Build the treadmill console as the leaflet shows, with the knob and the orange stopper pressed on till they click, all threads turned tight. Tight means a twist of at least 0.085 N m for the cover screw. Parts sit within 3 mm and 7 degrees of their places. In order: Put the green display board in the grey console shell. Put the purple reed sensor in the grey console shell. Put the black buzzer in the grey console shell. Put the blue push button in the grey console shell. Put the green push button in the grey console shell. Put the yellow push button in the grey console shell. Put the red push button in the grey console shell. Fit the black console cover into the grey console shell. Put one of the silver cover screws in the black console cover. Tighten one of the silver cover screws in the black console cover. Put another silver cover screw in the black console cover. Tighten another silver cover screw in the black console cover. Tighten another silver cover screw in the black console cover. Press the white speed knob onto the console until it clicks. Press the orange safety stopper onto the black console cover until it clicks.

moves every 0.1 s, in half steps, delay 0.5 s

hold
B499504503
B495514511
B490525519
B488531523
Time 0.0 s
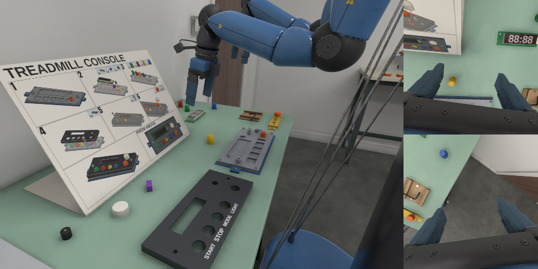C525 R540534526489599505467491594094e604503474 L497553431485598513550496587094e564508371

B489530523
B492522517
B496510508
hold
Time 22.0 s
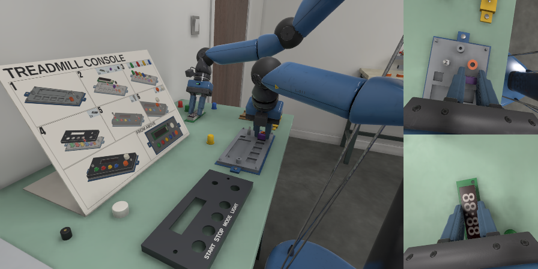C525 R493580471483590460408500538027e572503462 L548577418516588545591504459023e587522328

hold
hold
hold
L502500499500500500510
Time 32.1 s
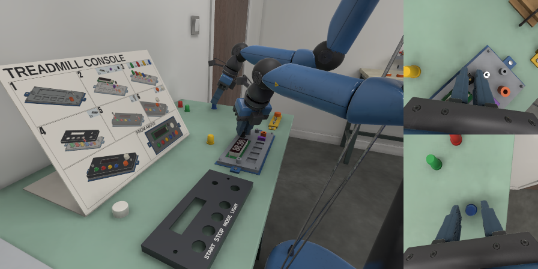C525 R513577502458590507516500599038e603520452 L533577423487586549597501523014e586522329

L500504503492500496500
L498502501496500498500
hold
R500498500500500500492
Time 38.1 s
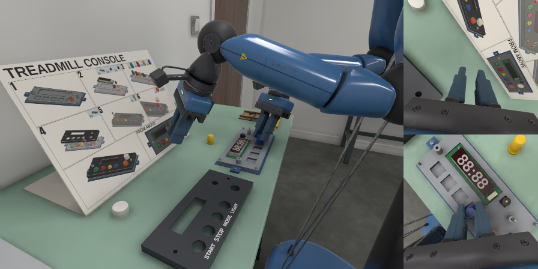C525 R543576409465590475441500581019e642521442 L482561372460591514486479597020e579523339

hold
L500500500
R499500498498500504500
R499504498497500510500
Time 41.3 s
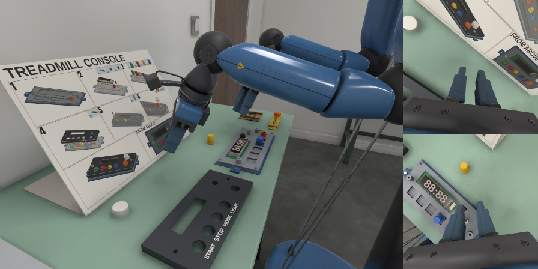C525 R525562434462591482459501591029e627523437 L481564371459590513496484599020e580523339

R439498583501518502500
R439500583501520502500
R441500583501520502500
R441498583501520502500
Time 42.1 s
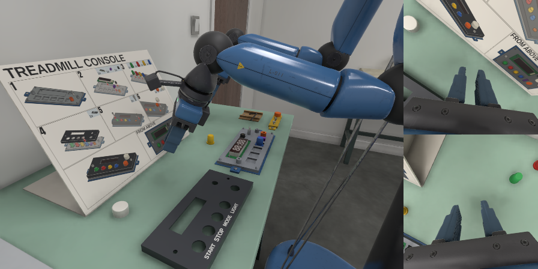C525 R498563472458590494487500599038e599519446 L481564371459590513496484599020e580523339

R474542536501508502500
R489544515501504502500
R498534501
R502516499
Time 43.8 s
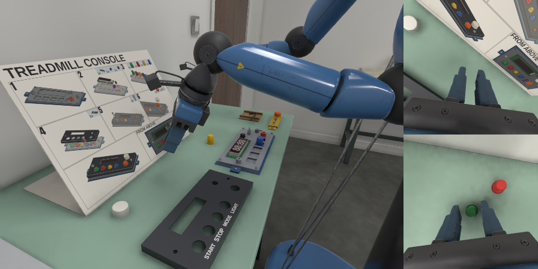C525 R483579492455589501503500600038e580510458 L481564371459590513496484599020e580523339

hold
hold
hold
hold
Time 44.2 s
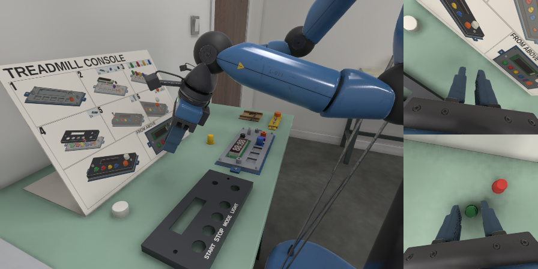C525 R483579492455589501503500600033e580510458 L481564371459590513496484599020e580523339

R500500500500500500493
R500500500500500500504
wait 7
R500502500
hold
hold
R500478500
R501452494
R510432476502492499500
R524426451502484496500
R534438427501478494500
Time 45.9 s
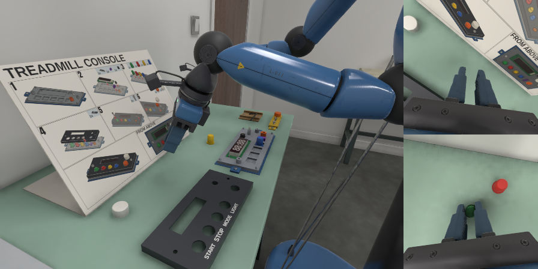C525 R483579492455589501503500600018e580510458 L481564371459590513496484599020e580523339

R541460409501472494500
R544480403501470494500
R544490400501468494500
R546496399499468496500
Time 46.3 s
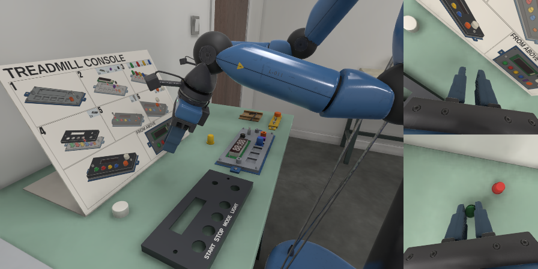C525 R484568488456590500499499600018e584513455 L481564371459590513496484599020e580523339

R546500399499468496500
R546502399499468496500
R546500399498468497500
R546500399497468500500
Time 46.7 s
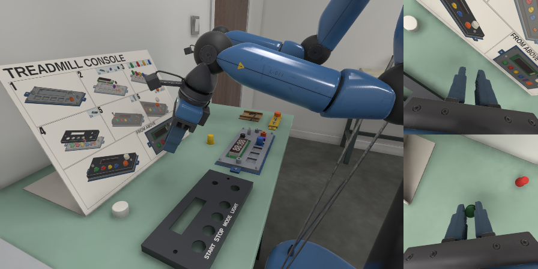C525 R495560466461592492476498597018e593517447 L481564371459590513496484599020e580523339

R546500399497468500500
R547500400497468500500
R545500402497468500500
R547500400496468501500
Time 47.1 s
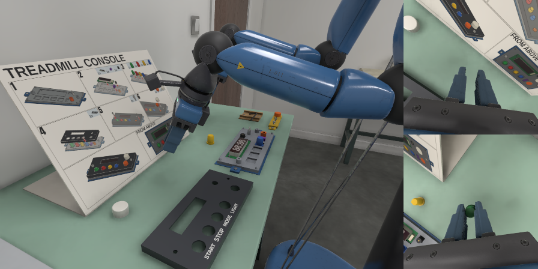C525 R504560447466593484456499590018e602520441 L481564371459590513496484599020e580523339

R547500400496468501500
R547500400497468502500
R544500400495468503500
R544508403493470505500
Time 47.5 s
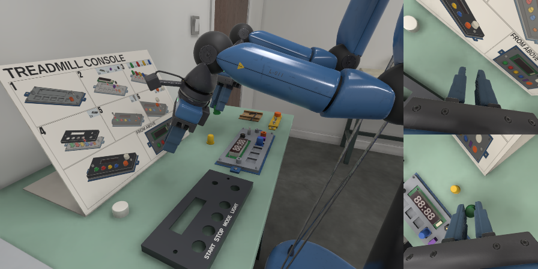C525 R514560425471592475436500577018e610522438 L481564371459590513496484599020e580523339

R541522409493472505500
R533548430494478502500
R521566453496486501500
R511562477498492501500
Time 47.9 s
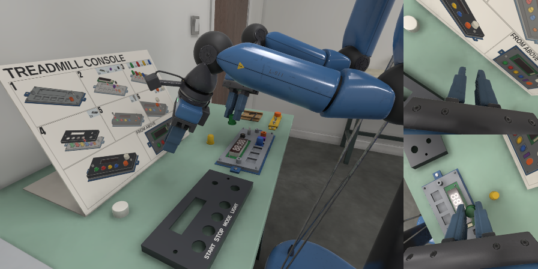C525 R524560403477592467419500559018e615523436 L481564371459590513496484599020e580523339

R503546493
R500524500
hold
hold
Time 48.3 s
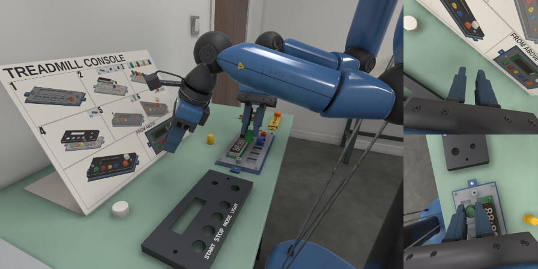C525 R532570384482590459409501542018e618523436 L481564371459590513496484599020e580523339

hold
R500502500493500497500
R500504500487500495500
R498504504
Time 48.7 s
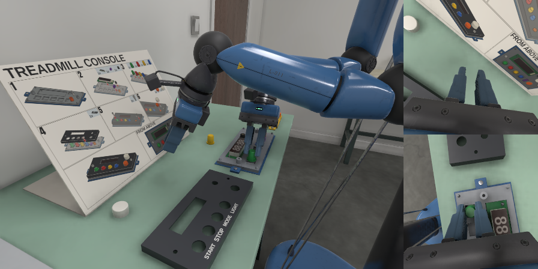C525 R533576383482589459409500541018e618523436 L481564371459590513496484599020e580523339

R497502507
R500502503503500500500
R500502500507500503500
R499504498508500504500
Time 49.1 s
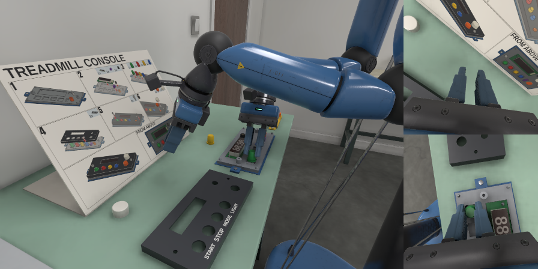C525 R533577383484588455409504540018e618523436 L481564371459590513496484599020e580523339

R500506497508500504500 L500500500
hold
hold
hold
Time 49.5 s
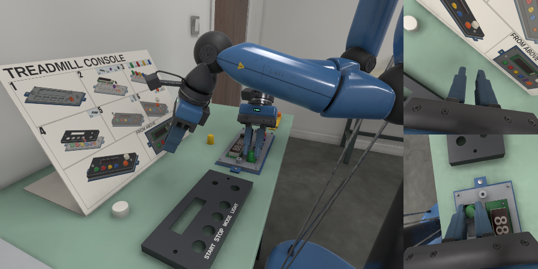C525 R533577384484588456409503540018e618523436 L481564371459590513496484599020e580523339

R500500500500500500510
R500500500500500500506
hold
hold
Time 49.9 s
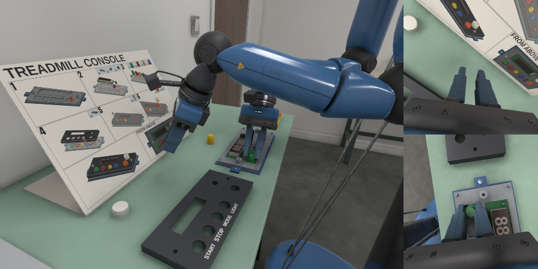C525 R533578383482589459409500541018e618523436 L481564371459590513496484599020e580523339

R500488500
R500468500
R495450511502504499500
R485438528504510499500
R473442549506518498500
R463458568508526497500
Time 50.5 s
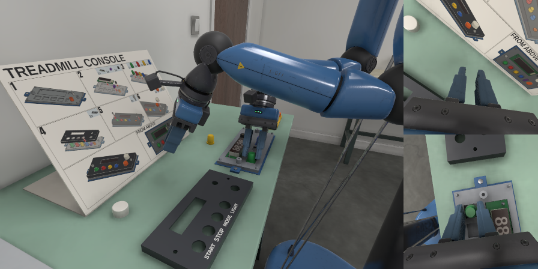C525 R533578383482589459409500541024e618523436 L481564371459590513496484599020e580523339

R455476581509532499500 L506500513500504500518
R451488586510534500500 L518500532497512500500
R452494588510534500500 L532500556493522500500
R452496588508534501500 L546500578491530501500
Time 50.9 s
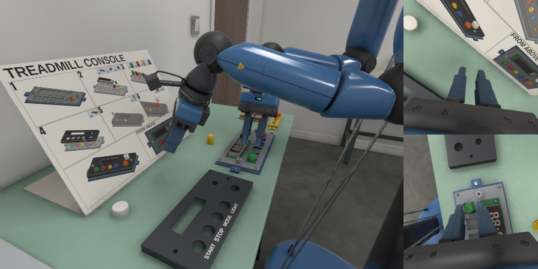C525 R530565389479590462412500547024e617523436 L481564371459590513496484599020e580523339

R452496588508534504500 L553500592492536503500
R452496588509534506500 L555500596491536504500
R452496588508534504500 L555500596491536504500
R451496586506534505500 L553500595492538503500
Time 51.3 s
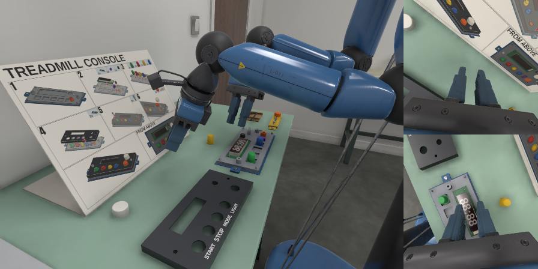C525 R519561408472593475426496568024e613522436 L484564378460591514505487599038e581523339

R451496586506532508500 L549506586494534502500
R451496586505532511500 L542518573494528502500
R458498579504530509500 L529532551496520501500
R465502564503526508500 L515542524498510501500
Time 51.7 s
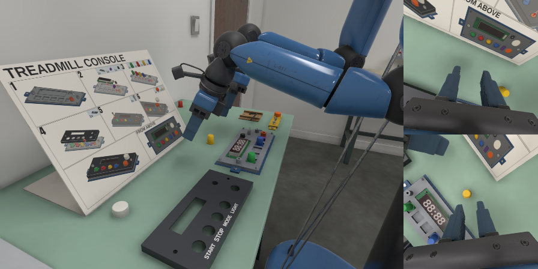C525 R510561425465593486444491582024e608522437 L495564396462591517528494596038e580523338

R476510542502518506500 L505534507
R488522521502508503500 L500516500
R496522505
R500512500
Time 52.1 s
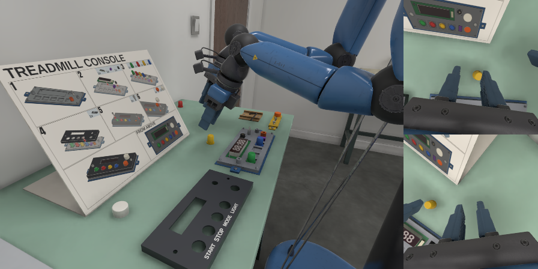C525 R499560444458591499466486593024e602520440 L505567413464591521550500587038e578523341

R502502499
hold
hold
L502500499
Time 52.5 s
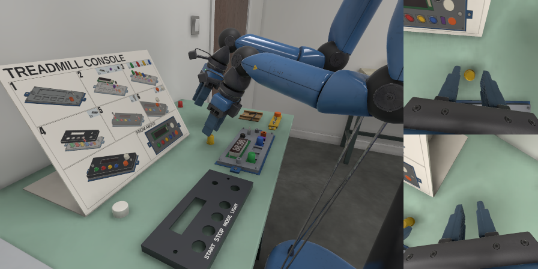C525 R495563452456589505477483596024e600520440 L506573415465591521552500585038e578523341

R500500503500502500514 L502502499
R492500520498504501500 L501514502
R482498544496508501500 L500526503
R474498570493514500500 L500528503
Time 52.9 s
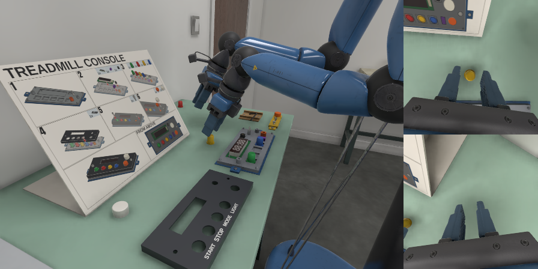C525 R495564452455589505477483596024e600520440 L506573415465591521552500585038e578523341

R466498590493518500500 L498526501500500500476
R463500597491520501500 L500516500
R465498599491520501500
R465496599491520501500
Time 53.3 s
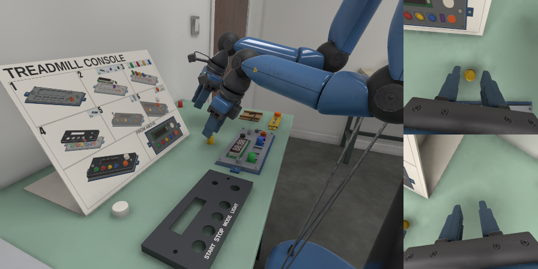C525 R492564459455589505481485597038e598519442 L506577415465591521552500585038e578523341

R465496596494520502500
R463498597494520502500
R465502596491520501500 L500500500500500500492
R471514580493516500500
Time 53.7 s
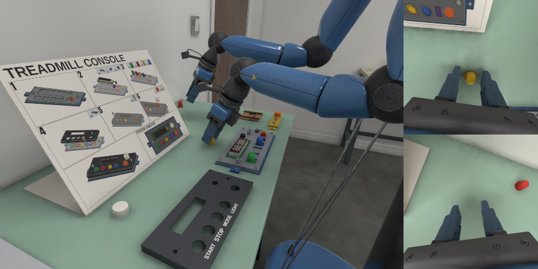C525 R484564480456589505496492600038e587515449 L506580415465591521552500585034e578523341

R478530559496512501500
R489538533498508501500 L500500500500500500504
R497538510
R502524499
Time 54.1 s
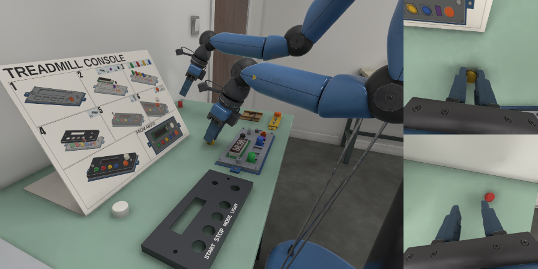C525 R477565501456589506511499599038e575506461 L506580415465591521552500585019e578523341

R500508497
hold
hold
hold
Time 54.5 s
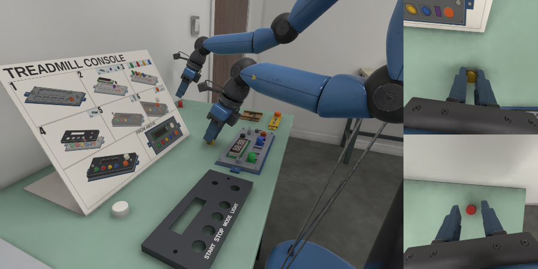C525 R474573507456589507516500599038e569499467 L506580415465591521552500585018e578523341

hold
R499512498 L502474499
R498526494 L506448498
R498530494 L526436491
R500526497500500500476 L549436480
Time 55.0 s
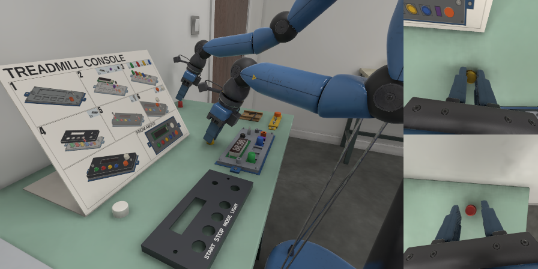C525 R474573507456589507516500599038e568499467 L506580415465591521552500585019e578523341

R500512500 L576452468
R502502499 L594474460
L602494457
L597508461
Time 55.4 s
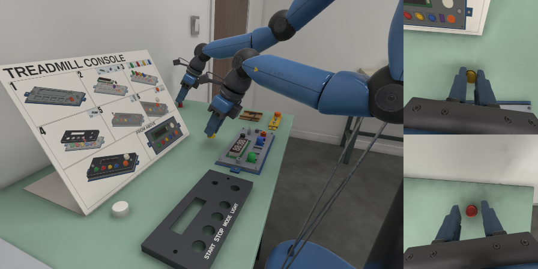C525 R474579507456589507516500599038e566497468 L510569414464591521552500585019e579523339

L576534468
R500500500500500500492 L551556479
L527558490
L510544497
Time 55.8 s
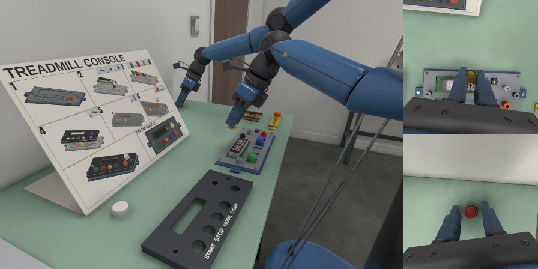C525 R474579506456589507516500599019e565495468 L530564405464591521552501585019e587521325

R500500500500500500504 L503524498
R500500500 L502506499
hold
hold
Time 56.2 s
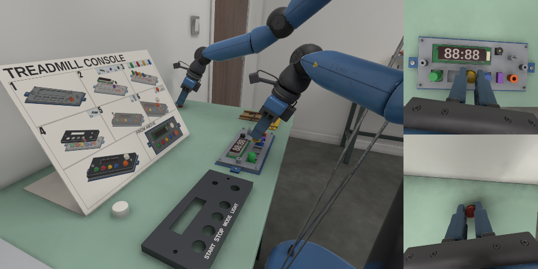C525 R474579506456589507516500599018e565496468 L539573401464591521552500585019e588519314

hold
hold
L498504501507500503500
L500506500513500505500
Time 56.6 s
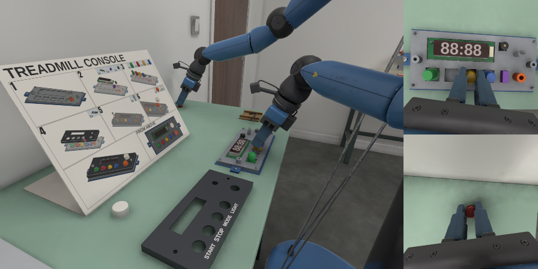C525 R474579506456589507516500599019e565496468 L540576401465591521552500585019e588519314

L502504496
L502502496
L502502499497500500500
L502504499493500497500
L500506500492500496500
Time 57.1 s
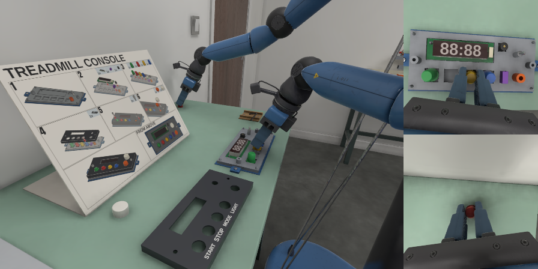C525 R474579506456589507516500599019e565496468 L540577401463589526552497585019e589518311

L501506502492500496500
hold
hold
L500500500
